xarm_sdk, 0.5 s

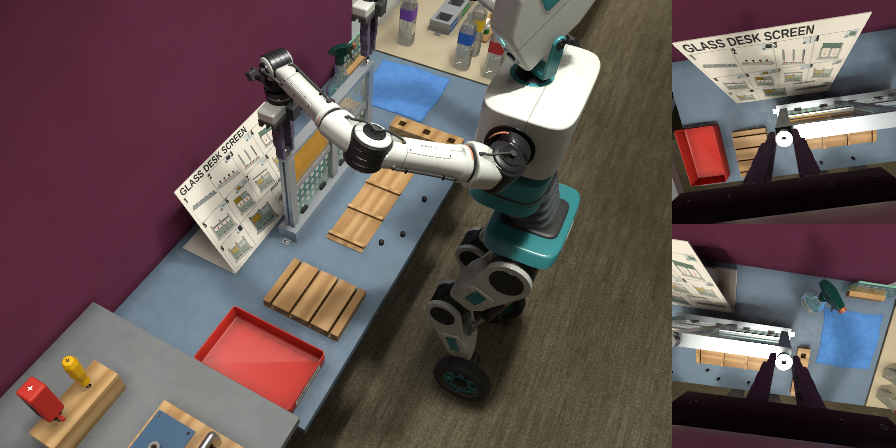R 566 -144 1088, 0 0 -100, -1 -100 0, 29. L 568 317 1060, 0 0 -100, 0 -100 0, 29. Base. Camera -97 1227 2108, 32 -56 -77, -87 -49 -1
right.set_servo_cartesian([565.8, -144.2, 1087.8, -179.7, 0.3, -0.7])
right.set_gripper_position(193)
left.set_servo_cartesian([567.7, 316.5, 1060.3, 179.9, -0.1, 0.1])
left.set_gripper_position(192)
base.move(0.0, 0.0, 0.0)

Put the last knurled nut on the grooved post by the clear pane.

right.set_servo_cartesian([565.1, -143.6, 1077.1, -179.8, 0.3, -0.7])
right.set_gripper_position(0)
left.set_servo_cartesian([567.6, 316.7, 1057.3, 179.8, 0.1, 0.1])
left.set_gripper_position(3)
base.move(0.1, 0.0, 0.0)
